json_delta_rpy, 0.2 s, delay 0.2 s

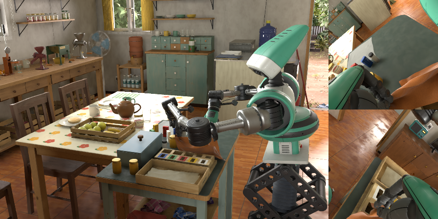R 332 15 945, 1 0 -100, -1 100 0, 0, tips 14 44 124, 25 52 126, 5 57 124, -10 43 56, -22 42 51. L 514 20 943, 0 0 -100, -10 99 0, 0, tips 14 -40 122, 24 -44 123, 5 -52 124, -10 -43 56, -22 -42 51. Base. Camera -79 1595 1594, 38 -88 -29, -92 -39 -2

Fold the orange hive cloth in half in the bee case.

{"right": {"position": {"x": 0.1, "y": 23.2, "z": 13.9}, "rotation": {"roll": -0.1, "pitch": 0.1, "yaw": 0.4}}, "left": {"position": {"x": 0.7, "y": 24.1, "z": 14.5}, "rotation": {"roll": -0.1, "pitch": 0.0, "yaw": 1.4}}}
